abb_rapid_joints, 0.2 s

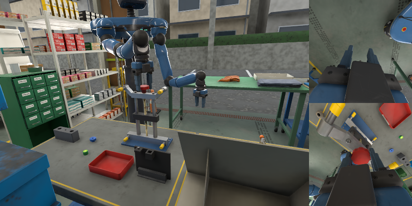R joints -10 73 33 0 -105 -5, 746 -96 1051, 0 0 -100, 26 -97 0, 53. L joints 25 12 98 0 -108 -88, 473 397 800, 3 2 -100, -89 -46 -3, 44. Torso joints 633. Base. Camera 1528 -275 1231, -91 27 -31, 29 95 -4
T_ROB_R: MoveAbsJ [-10.2,73.0,32.7,0.1,-105.3,-4.8], vmax, fine, tool0;
T_ROB_R: g_MoveTo 52.5;
T_ROB_L: MoveAbsJ [24.9,12.2,97.9,-0.1,-108.2,-87.6], vmax, fine, tool0;
T_ROB_L: g_MoveTo 43.8;
Set_torso [633.0];
Set_base [0.0,0.0,0.0];

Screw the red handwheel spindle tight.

T_ROB_R: MoveAbsJ [-10.5,71.4,36.1,0.1,-107.5,22.0], vmax, fine, tool0;
T_ROB_R: g_MoveTo 42.6;
T_ROB_L: MoveAbsJ [25.1,11.9,98.4,0.0,-108.3,-87.8], vmax, fine, tool0;
Set_base [-0.1,-0.1,0.0];
